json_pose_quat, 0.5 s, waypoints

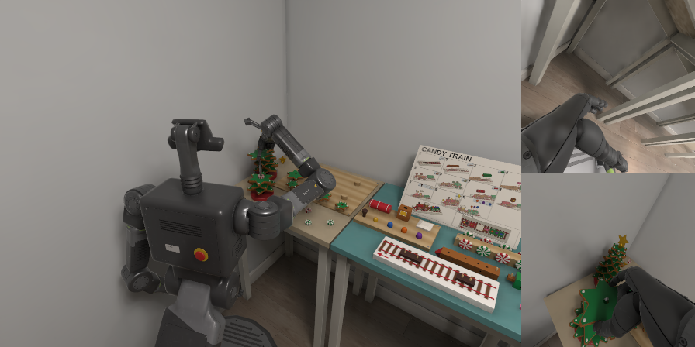R 537 -37 1085, -5 33 -94, 99 13 -1, 46, tips 14 5 124, 15 87 125, 7 45 63, -10 43 56, -22 42 51. L 180 0 494, -18 -96 -22, -94 10 33, 96, tips 15 12 123, 21 -106 124, 4 -106 125, -13 -107 122, -28 -104 102. Base. Camera -620 -468 1670, 82 31 -49, 32 -95 -6
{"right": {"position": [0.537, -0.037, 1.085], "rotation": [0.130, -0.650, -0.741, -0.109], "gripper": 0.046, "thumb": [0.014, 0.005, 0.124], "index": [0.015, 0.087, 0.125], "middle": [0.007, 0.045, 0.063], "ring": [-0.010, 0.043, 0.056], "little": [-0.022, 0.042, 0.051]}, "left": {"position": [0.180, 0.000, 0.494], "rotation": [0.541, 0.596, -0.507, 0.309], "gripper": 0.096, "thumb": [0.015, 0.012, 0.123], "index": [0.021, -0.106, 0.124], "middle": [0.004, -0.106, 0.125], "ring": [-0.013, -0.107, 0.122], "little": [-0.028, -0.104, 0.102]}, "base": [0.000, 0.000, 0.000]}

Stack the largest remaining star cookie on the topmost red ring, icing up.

{"right": {"position": [0.538, -0.038, 0.994], "rotation": [0.131, -0.650, -0.741, -0.109], "gripper": 0.031, "thumb": [0.015, 0.027, 0.123], "index": [0.016, 0.065, 0.123]}}
